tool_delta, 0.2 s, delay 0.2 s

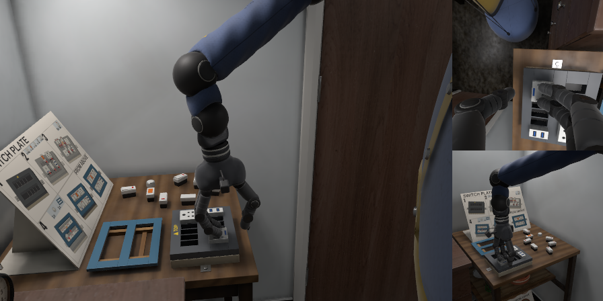R -6 492 749, 13 99 2, -99 13 -9, 43, tips 0 -36 177, 15 30 175, -15 30 176. Base. Camera 567, -1 38 93, 100 3 0

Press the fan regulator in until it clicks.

R500495507503500500515t500497499i500514504m500513504 B500500500
